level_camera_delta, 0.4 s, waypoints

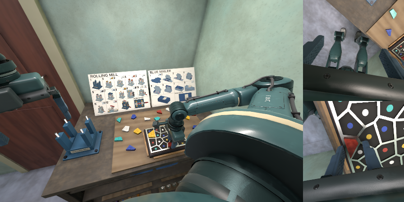R 102 468 302, 0 100 0, -23 0 97, 36. L -286 197 174, 0 100 0, 75 0 66, 110. Base. Head -41 35. Camera 533, 0 57 82, 100 0 0

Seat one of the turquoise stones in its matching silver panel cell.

R524444548500485500505 L500500500 B500500500
